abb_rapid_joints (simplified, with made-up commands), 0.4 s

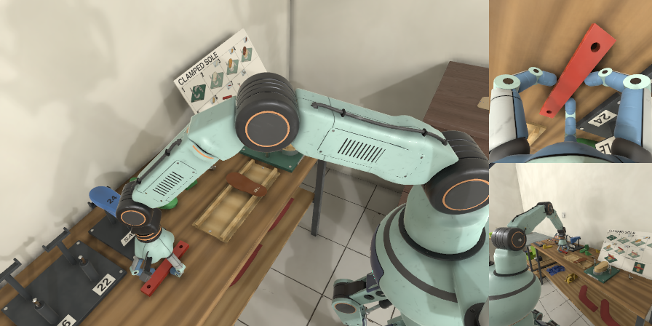R joints -11 52 74 -3 46 31, 579 120 0, 0 0 -100, 95 -31 0, 47, tips 0 -31 133, 27 15 132, -27 16 132. Torso joints 265. Base. Camera 221 534 801, 20 -70 -68, -98 -21 -7
MoveAbsJ [-11.2,52.0,73.6,-2.5,46.3,30.7], v10, fine, tool0;
g_MoveTo 46.7;
Set_thumb [0.0,-31.3,132.7];
Set_index [27.1,15.5,132.3];
Set_middle [-27.3,15.7,132.4];
Set_torso [265.4];
Set_base [0.0,0.0,0.0];

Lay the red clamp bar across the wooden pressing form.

g_MoveTo 37.7;
Set_thumb [0.0,-27.3,132.7];
Set_index [23.1,13.4,132.3];
Set_middle [-23.3,13.7,132.4];
